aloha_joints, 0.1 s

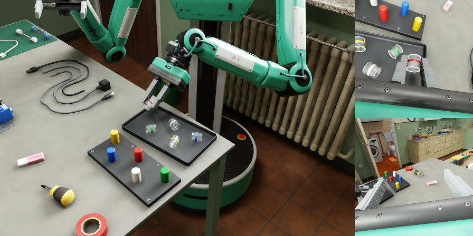R joints -3 21 47 143 -108 70 -20, 442 -405 252, 95 30 -7, 31 -95 9, 110. L joints 42 8 -61 109 10 -75 -136, 572 -132 63, 67 -46 -58, -52 -85 7, 24. Torso joints 657. Camera 1298 46 614, -77 -11 -63, -14 99 0
[0.730, 0.136, -1.070, 1.911, 0.180, -1.311, -2.373, 0.22, -0.055, 0.370, 0.824, 2.504, -1.889, 1.230, -0.355, 1.00, 0.657]

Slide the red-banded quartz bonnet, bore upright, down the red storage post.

[0.736, 0.102, -1.033, 1.892, 0.204, -1.371, -2.328, 0.18, -0.055, 0.370, 0.825, 2.503, -1.888, 1.229, -0.356, 1.00, 0.657]
